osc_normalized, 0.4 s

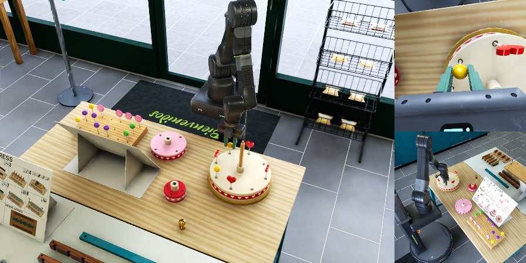R 388 185 119, 1 0 -100, 1 100 0, 28. Base. Camera 1646 633 1346, -68 -33 -65, -43 90 -1

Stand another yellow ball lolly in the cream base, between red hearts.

[0.002, 0.001, 0.055, 0.000, 0.000, 0.000, 0.28, 0.000, 0.000, 0.000]
